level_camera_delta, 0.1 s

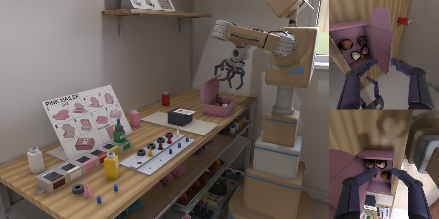R 494 421 1792, -23 97 -8, 79 14 -59, 30, tips 0 -24 146, 0 23 146. L 349 315 1655, -37 71 60, -65 -66 38, 30, tips 0 24 146, 0 -23 146. Base. Camera 578, 0 31 95, 100 1 0

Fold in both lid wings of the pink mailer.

R496464539498507501501i500501500 L499486461488495484501t500500500i500500500 B500500500
